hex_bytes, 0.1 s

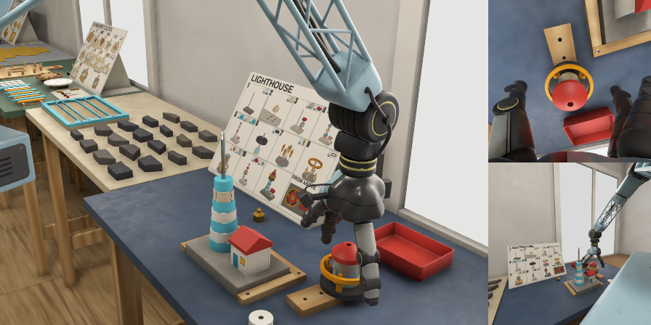R 183 508 814, -1 100 4, -25 -4 97, 152, tips 0 -93 176, 30 124 157, 0 90 178, -30 124 158. Camera 576, 0 37 93, 100 0 0

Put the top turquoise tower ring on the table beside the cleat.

8418107918077C386F0EB80082C8018008008008007D1801800800800
